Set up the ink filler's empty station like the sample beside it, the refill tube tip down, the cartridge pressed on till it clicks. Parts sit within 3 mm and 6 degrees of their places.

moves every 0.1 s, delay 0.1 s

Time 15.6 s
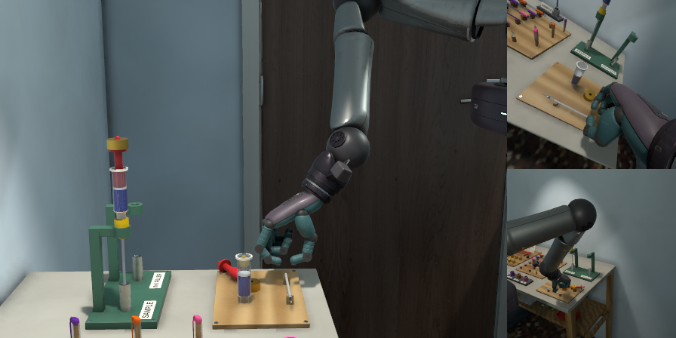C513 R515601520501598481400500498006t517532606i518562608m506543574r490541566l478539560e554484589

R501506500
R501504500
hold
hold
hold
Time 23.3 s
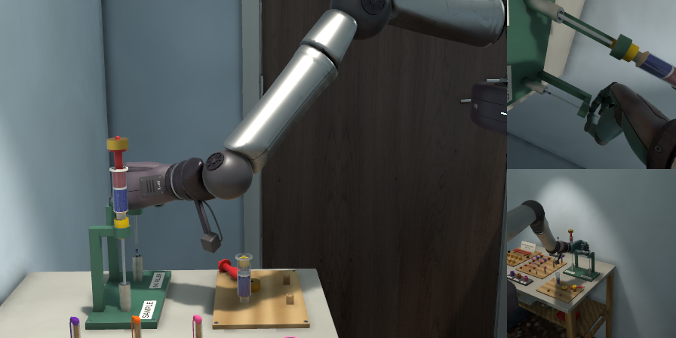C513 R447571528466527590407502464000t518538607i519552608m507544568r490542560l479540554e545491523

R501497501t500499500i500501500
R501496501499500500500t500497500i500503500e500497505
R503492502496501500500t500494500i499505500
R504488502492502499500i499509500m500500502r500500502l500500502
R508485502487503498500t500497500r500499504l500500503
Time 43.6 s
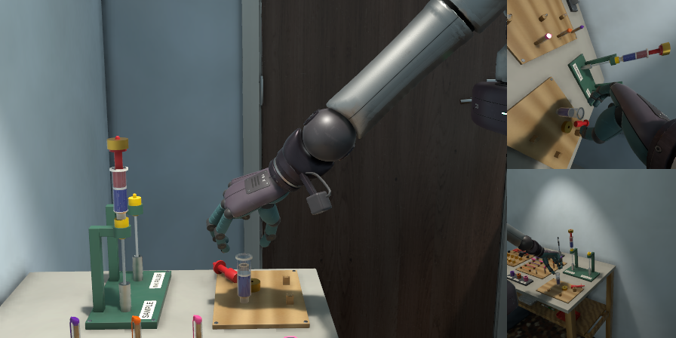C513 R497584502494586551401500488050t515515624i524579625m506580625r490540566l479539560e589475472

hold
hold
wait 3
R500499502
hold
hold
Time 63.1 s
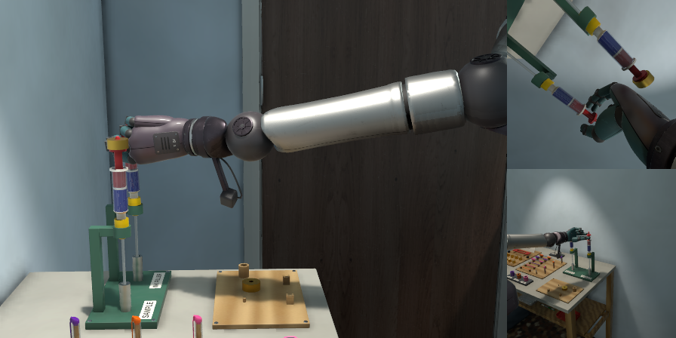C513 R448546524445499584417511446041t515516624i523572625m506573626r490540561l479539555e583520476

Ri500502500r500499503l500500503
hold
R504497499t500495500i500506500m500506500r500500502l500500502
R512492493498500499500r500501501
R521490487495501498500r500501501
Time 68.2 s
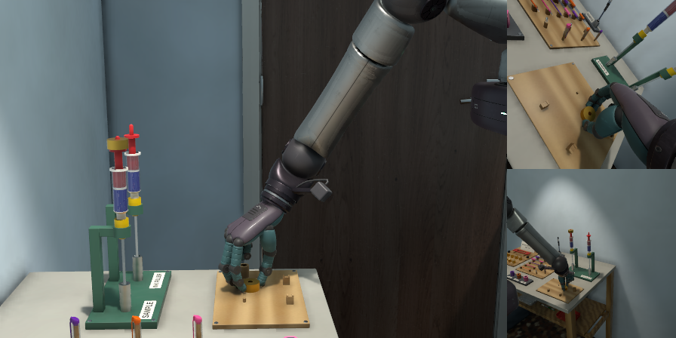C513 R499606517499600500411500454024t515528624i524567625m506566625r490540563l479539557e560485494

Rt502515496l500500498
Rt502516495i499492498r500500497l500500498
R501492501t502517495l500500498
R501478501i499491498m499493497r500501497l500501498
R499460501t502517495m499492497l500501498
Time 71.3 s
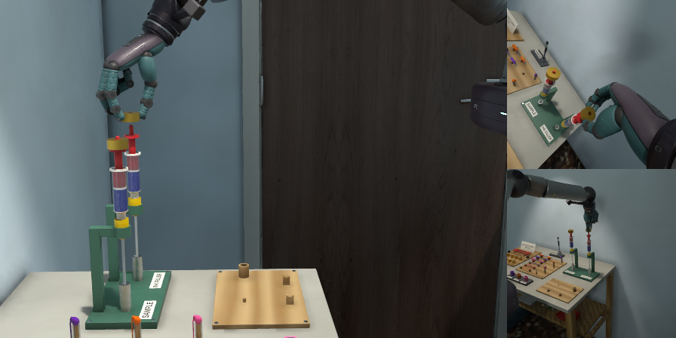C513 R449534526499600499410498456024t515528624i524567625m506566625r490543556l478542551e555462516

R501514501
R501514501
R501509501
hold
hold
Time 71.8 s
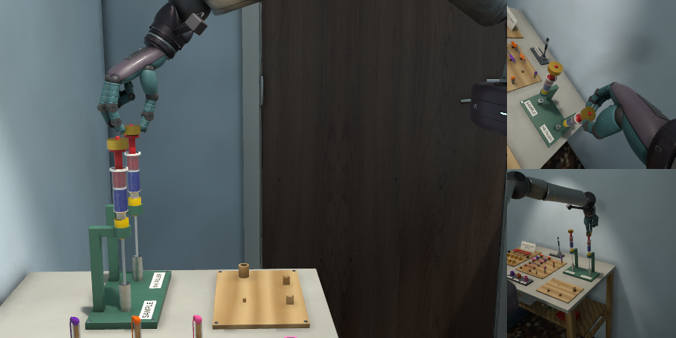C513 R449539526498600499410498455024t515528624i524567625m506566625r490543556l478542551e554464516

hold
R501499501t501510497i499494498m500495498
R501496501t500499500i500499500m500499500
R501486501t500498500i500502500m500502500e501499499
R503474501t500497500i500505500m500505500e504493498
R509467501t500491500i500510500m500511500r500499502l500499501e509485496
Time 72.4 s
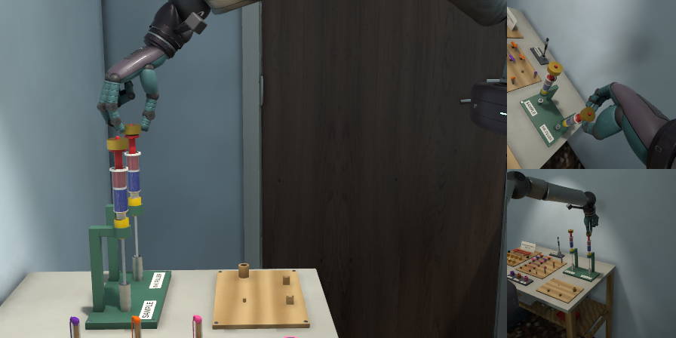C513 R449536526498600499410498456029t515525624i524569625m506568625r490543556l478542551e555463516

R518468501i500508500r500496504l501498505e514478493
R533477502t500494500r500499505l500499503e522470488
R546485503i500501500r500499503l501498503e530464484
R557491503r500501504l501498503e536461484
R560494503e538462487
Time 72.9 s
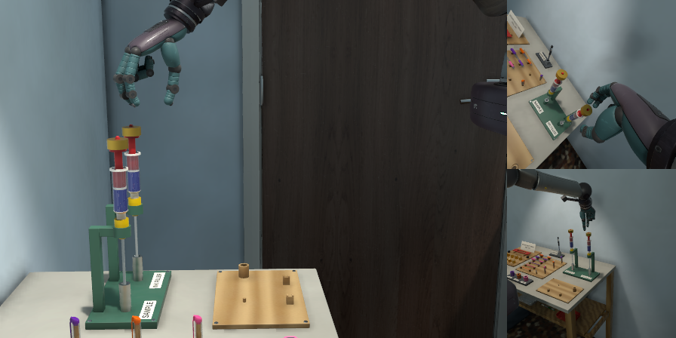C513 R462526527497600499410497456046t515517624i524577625m506577625r490541561l479539556e565450511

R554496502r500501503l500500502e534468491
R543497502r500500502l500500502e527476494
R526498502
Rr500499501l500500501
R504499502r500499501l500501501
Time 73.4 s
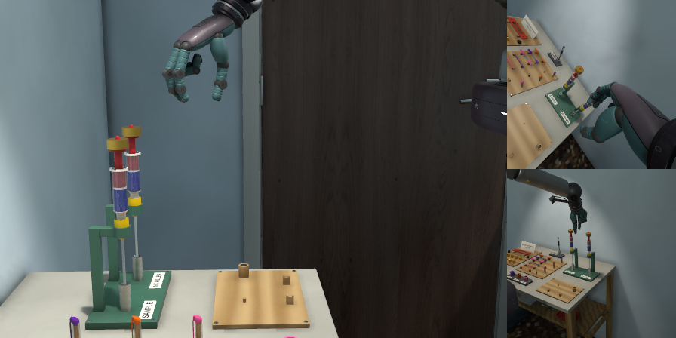C513 R479525527498600499410497456046t515516624i524577625m506577625r490541565l479538559e576440508

hold
hold
hold
hold
hold
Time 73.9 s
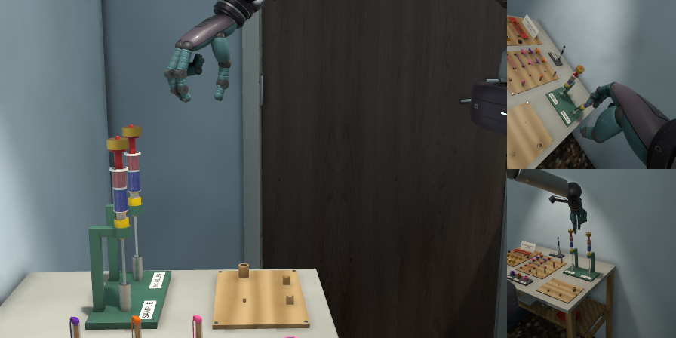C513 R479525527498600499410498456046t515516624i524577625m506577625r490540566l479539560e576439508

hold
hold
hold
hold
hold
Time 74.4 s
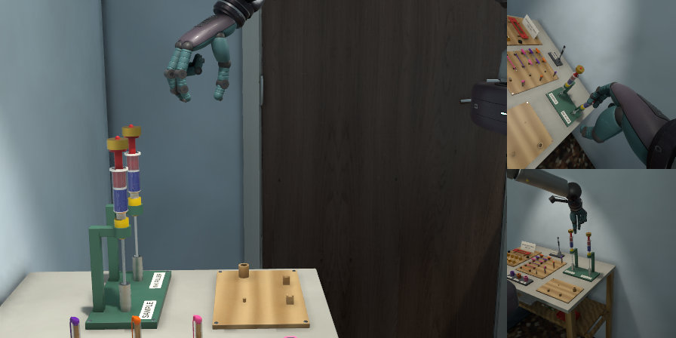C513 R479525527498600499410498456046t515516624i524577625m506577625r490540566l479539560e576440508

done
